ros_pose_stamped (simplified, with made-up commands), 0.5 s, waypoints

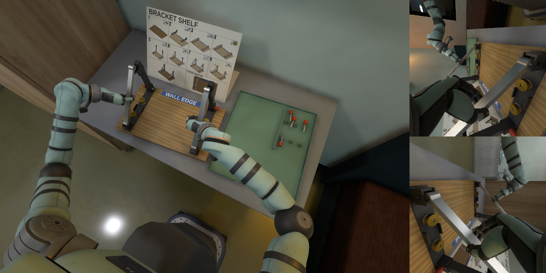R 562 135 137, 69 13 -72, -16 99 3, 15, tips 13 25 104, 18 53 105, 4 53 105. L 530 446 137, 67 5 -74, -7 100 0, 15, tips 13 -25 104, 18 -53 105, 4 -53 105. Base. Camera 278 -73 833, 31 22 -92, 46 -89 -5
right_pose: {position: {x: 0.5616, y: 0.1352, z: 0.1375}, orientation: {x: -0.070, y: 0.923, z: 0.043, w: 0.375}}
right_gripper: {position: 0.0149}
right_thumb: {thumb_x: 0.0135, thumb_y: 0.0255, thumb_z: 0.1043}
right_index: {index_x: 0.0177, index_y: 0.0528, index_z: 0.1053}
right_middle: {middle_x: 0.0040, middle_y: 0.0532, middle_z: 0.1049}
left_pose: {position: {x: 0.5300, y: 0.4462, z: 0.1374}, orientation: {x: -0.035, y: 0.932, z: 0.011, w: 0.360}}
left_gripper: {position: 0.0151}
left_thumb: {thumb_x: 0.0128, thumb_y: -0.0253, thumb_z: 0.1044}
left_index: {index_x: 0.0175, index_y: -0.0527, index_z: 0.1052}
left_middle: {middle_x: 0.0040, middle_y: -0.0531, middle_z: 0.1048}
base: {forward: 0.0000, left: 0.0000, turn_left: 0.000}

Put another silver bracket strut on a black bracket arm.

right_pose: {position: {x: 0.5616, y: 0.1342, z: 0.1286}, orientation: {x: -0.070, y: 0.923, z: 0.043, w: 0.375}}
right_gripper: {position: 0.0003}
right_thumb: {thumb_x: 0.0139, thumb_y: 0.0386, thumb_z: 0.1003}
right_index: {index_x: 0.0176, index_y: 0.0439, index_z: 0.1024}
right_middle: {middle_x: 0.0033, middle_y: 0.0487, middle_z: 0.1032}
left_pose: {position: {x: 0.5296, y: 0.4474, z: 0.1287}, orientation: {x: -0.035, y: 0.932, z: 0.011, w: 0.361}}
left_gripper: {position: 0.0005}
left_thumb: {thumb_x: 0.0138, thumb_y: -0.0385, thumb_z: 0.1003}
left_index: {index_x: 0.0169, index_y: -0.0446, index_z: 0.1020}
left_middle: {middle_x: 0.0041, middle_y: -0.0485, middle_z: 0.1026}
base: {forward: -0.0002, left: 0.0000, turn_left: 0.000}
